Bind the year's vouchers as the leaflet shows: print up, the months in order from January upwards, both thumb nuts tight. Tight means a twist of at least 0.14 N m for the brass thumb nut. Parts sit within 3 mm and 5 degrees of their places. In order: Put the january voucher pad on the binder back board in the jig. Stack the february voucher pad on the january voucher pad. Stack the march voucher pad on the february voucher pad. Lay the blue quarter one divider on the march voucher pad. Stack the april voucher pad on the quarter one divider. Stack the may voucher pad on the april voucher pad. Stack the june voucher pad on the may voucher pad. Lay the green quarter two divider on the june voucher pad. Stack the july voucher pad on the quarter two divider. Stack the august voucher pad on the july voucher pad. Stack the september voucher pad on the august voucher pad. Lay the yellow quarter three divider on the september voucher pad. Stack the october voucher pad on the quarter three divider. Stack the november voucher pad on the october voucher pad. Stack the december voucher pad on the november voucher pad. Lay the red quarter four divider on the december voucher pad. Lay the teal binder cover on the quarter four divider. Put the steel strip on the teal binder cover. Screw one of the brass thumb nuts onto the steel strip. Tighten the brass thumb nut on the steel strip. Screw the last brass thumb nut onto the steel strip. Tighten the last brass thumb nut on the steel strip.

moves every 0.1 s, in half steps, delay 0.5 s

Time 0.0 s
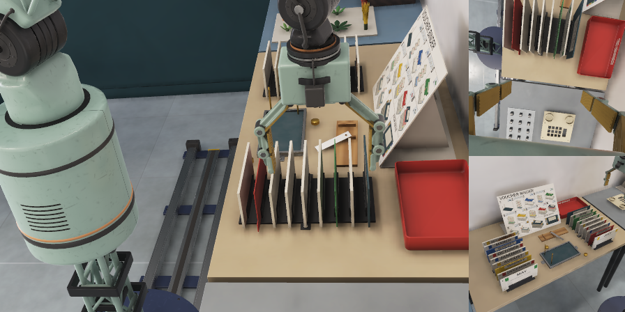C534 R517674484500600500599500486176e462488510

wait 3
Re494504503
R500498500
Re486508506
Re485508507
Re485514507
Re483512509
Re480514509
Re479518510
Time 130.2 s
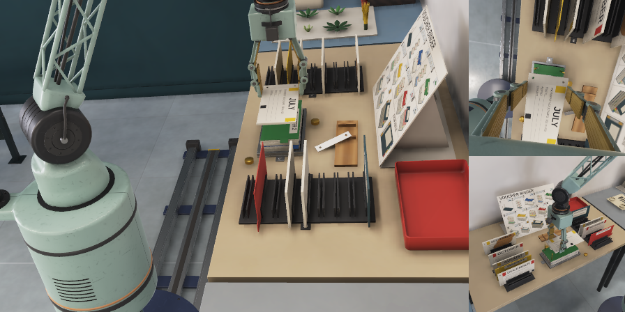C534 R505705631500600500599500486104e438530592

R500526500
R500540500
R500554500
R500552500
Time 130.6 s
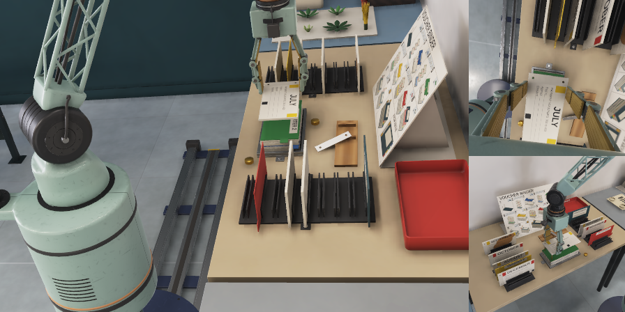C534 R506706636500600499599500488104e439532596

R500538500
R500518500
hold
hold
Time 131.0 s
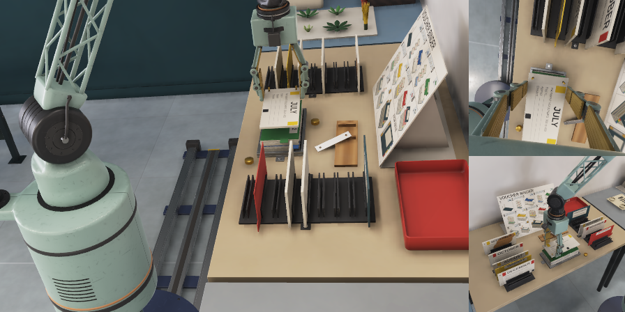C534 R506713636500600500599500488104e443534598

R499478501500500500512
R499460501
R500464500
hold
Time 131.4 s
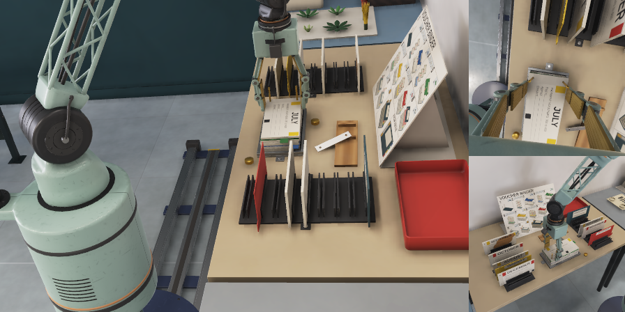C534 R506720636500600500599500488104e448538601

hold
hold
hold
hold
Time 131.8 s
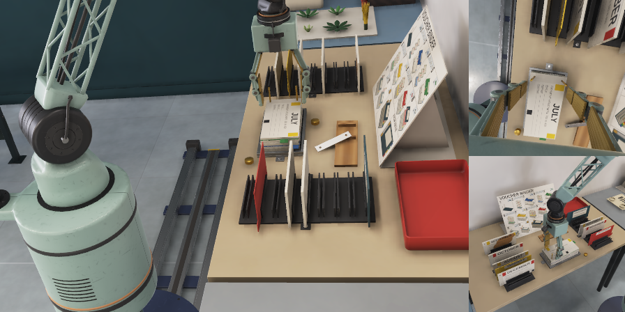C534 R505715636500600500599500488116e445536600

R500478494500500500460
R503454489500502500460
R505428491500502500460
R513424504
R519440538499502501460
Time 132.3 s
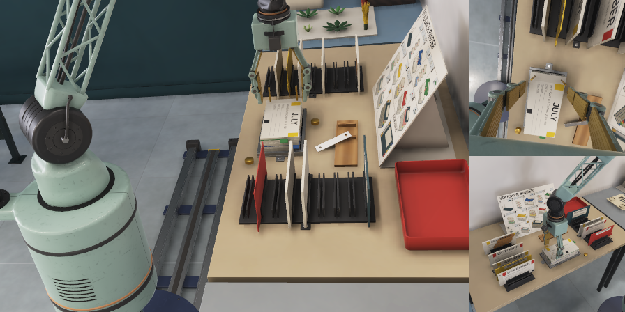C534 R506715636500600500599500488116e445536599

R530464576499502501460
R535488605497500503460
R537496618499500501460
R538502625
